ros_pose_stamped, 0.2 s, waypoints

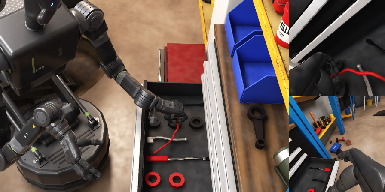R 557 -97 756, 51 61 -60, 71 -70 -10, 96, tips 15 -12 123, 21 106 124, 4 106 125, -13 107 122, -28 104 102. L 519 356 514, 15 22 -96, -59 -77 -27, 0, tips 19 -36 107, 21 -53 109, 6 -45 63, -10 -43 56, -22 -42 51. Camera 1092 -391 1740, -48 45 -75, 68 73 0
right_pose: {position: {x: 0.5568, y: -0.0972, z: 0.7555}, orientation: {x: -0.834, y: -0.326, z: -0.390, w: 0.215}}
right_gripper: {position: 0.0960}
right_thumb: {thumb_x: 0.0149, thumb_y: -0.0120, thumb_z: 0.1231}
right_index: {index_x: 0.0211, index_y: 0.1056, index_z: 0.1242}
right_middle: {middle_x: 0.0039, middle_y: 0.1063, middle_z: 0.1253}
right_ring: {ring_x: -0.0126, ring_y: 0.1067, ring_z: 0.1216}
right_little: {little_x: -0.0282, little_y: 0.1043, little_z: 0.1022}
left_pose: {position: {x: 0.5185, y: 0.3561, z: 0.5138}, orientation: {x: -0.939, y: 0.317, z: -0.035, w: 0.130}}
left_gripper: {position: 0.0000}
left_thumb: {thumb_x: 0.0185, thumb_y: -0.0356, thumb_z: 0.1069}
left_index: {index_x: 0.0211, index_y: -0.0530, index_z: 0.1090}
left_middle: {middle_x: 0.0064, middle_y: -0.0451, middle_z: 0.0626}
left_ring: {ring_x: -0.0100, ring_y: -0.0429, ring_z: 0.0560}
left_little: {little_x: -0.0217, little_y: -0.0416, little_z: 0.0510}

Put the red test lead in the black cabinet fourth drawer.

right_pose: {position: {x: 0.5570, y: -0.0975, z: 0.7554}, orientation: {x: -0.834, y: -0.326, z: -0.390, w: 0.215}}
left_pose: {position: {x: 0.5329, y: 0.3700, z: 0.4809}, orientation: {x: -0.943, y: 0.318, z: -0.028, w: 0.095}}
left_thumb: {thumb_x: 0.0186, thumb_y: -0.0426, thumb_z: 0.1033}
left_index: {index_x: 0.0206, index_y: -0.0466, index_z: 0.1050}
left_middle: {middle_x: 0.0064, middle_y: -0.0443, middle_z: 0.0628}
left_ring: {ring_x: -0.0101, ring_y: -0.0432, ring_z: 0.0558}
left_little: {little_x: -0.0213, little_y: -0.0414, little_z: 0.0515}
